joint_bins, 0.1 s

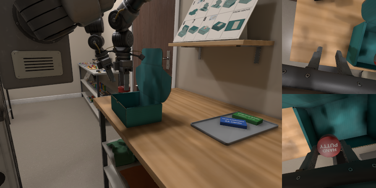R joints 117 5 -116 125 -56 10 40, 386 -64 129, 0 0 -100, -23 -97 0, 56. L joints 115 10 -114 139 -67 -16 22, 412 103 136, 33 -8 -94, -23 -97 0, 35. Torso joints 691. Base. Camera -18 -725 297, 58 77 -26, 80 -60 0

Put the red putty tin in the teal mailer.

120 125 123 125 129 119 126 108 128 128 128 128 128 127 128 81 129 128 128 128
